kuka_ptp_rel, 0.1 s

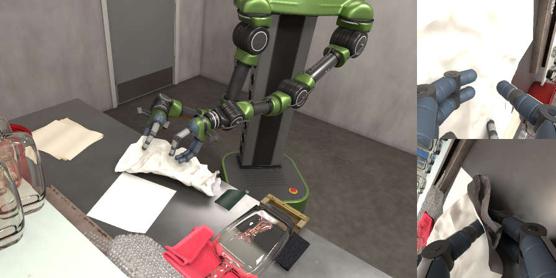R joints 66 8 110 85 -64 86, 469 -650 790, 82 -36 -44, -56 -39 -73, 0, tips 0 -7 146, 12 4 147, -12 5 148. L joints -57 57 40 21 -8 158, 557 -541 817, 39 -65 -65, 31 -57 76, 24, tips 0 21 145, 12 -20 147, -12 -20 147. Torso joints 335. Camera 1350 -570 1403, -83 13 -55, 11 99 7

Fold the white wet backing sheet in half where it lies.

R: PTP_REL {A1 0.32, A2 -0.19, A3 -0.58, A4 2.12, A5 0.82, A6 0.31}
L: PTP_REL {A1 0.00, A2 0.18, A3 -0.65, A4 1.34, A5 0.43, A6 -1.35}
L: GRIP(23.6)
